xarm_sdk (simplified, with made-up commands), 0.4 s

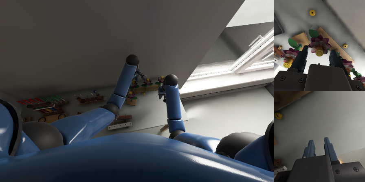R 453 -175 122, 0 0 -100, 1 -100 -1, 26. L 549 52 170, 0 0 -100, 74 -68 0, 55. Base. Head 3 62. Camera 95 3 869, 47 2 -88, 5 -100 0
right.set_servo_cartesian([453.2, -174.7, 121.9, -179.7, 0.2, 0.8])
right.set_gripper_position(237)
left.set_servo_cartesian([548.7, 52.1, 169.7, -179.8, -0.2, 47.5])
left.set_gripper_position(502)
base.move(0.0, 0.0, 0.0)
head.move(2.9, 61.7)

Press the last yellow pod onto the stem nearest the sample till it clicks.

right.set_servo_cartesian([453.1, -174.6, 121.9, -179.7, 0.2, 0.8])
left.set_servo_cartesian([536.2, 90.6, 199.7, -184.8, -2.5, 47.6])
base.move(0.0, -0.1, 0.0)
head.move(2.8, 61.7)
